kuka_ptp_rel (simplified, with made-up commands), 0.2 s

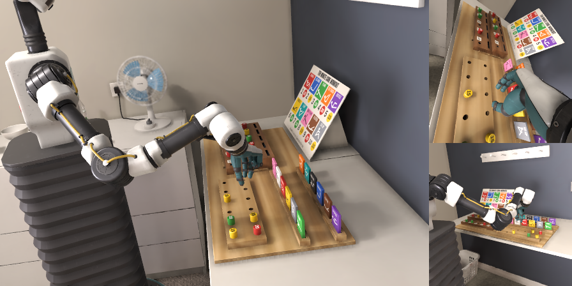R joints 25 46 85 71 -85 -45, 495 -433 1020, 1 0 -100, 71 70 0, 30, tips 15 24 124, 24 69 126, 7 69 125, -10 40 66, -22 39 60. Torso joints 457. Base. Camera 150 -1377 1574, 25 88 -39, 94 -32 -12

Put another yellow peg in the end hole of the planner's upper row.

PTP_REL {A1 2.17, A2 2.87, A3 -8.97, A4 3.20, A5 0.09, A6 -7.86}
